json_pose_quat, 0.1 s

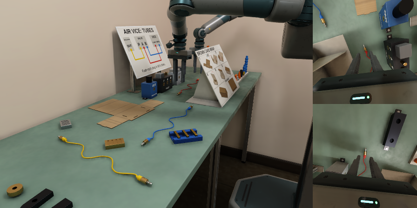R 642 -277 70, 0 0 -100, -100 -4 0, 36. L 617 101 92, -1 1 -100, 99 -14 -1, 36. Base. Camera 95 1263 392, 47 -82 -33, -87 -50 -2
{"right": {"position": [0.642, -0.277, 0.070], "rotation": [0.001, 0.720, -0.694, -0.001], "gripper": 0.036}, "left": {"position": [0.617, 0.101, 0.092], "rotation": [0.006, -0.754, -0.656, 0.002], "gripper": 0.036}, "base": [0.000, 0.000, 0.000]}

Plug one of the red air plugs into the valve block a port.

{"right": {"position": [0.641, -0.278, 0.063], "rotation": [-0.001, 0.714, -0.701, 0.001]}, "left": {"position": [0.618, 0.096, 0.066], "rotation": [0.001, -0.722, -0.692, -0.001]}}
